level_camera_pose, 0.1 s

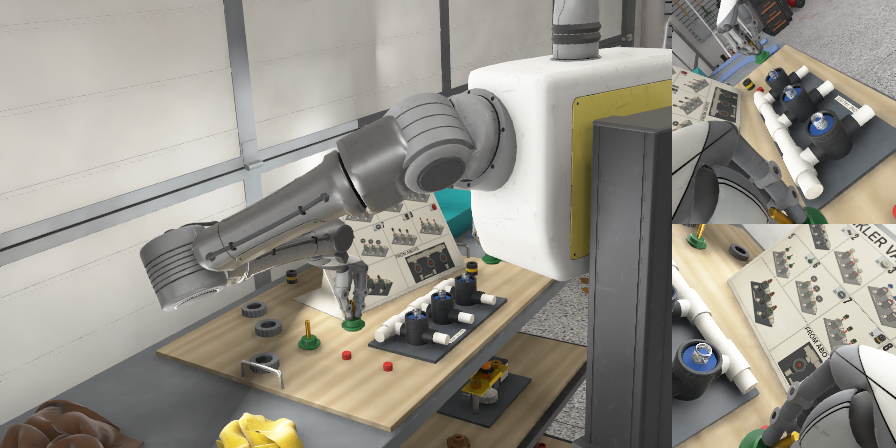R 326 625 1707, 1 100 0, -98 0 21, 1, tips 17 40 135, 26 58 135, 7 57 136, -11 45 65. L -14 624 1393, -1 100 0, -63 -1 -78, 1, tips 17 -40 134, 26 -57 136, 7 -58 136, -11 -44 66. Base. Camera 741, -2 30 95, 100 7 0
R581656677501600500402500521001t500500500i500500500m500500500r500500500 L497656598499600500437499422001t500500500i500500500m500500500r500500500 B500500500

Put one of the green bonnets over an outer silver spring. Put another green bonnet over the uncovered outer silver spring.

R571652669500600500402500521000t501505499i500497499m499498498r500500501 L508652604500600500426500433000t501494498i499504499m500503499r500500501
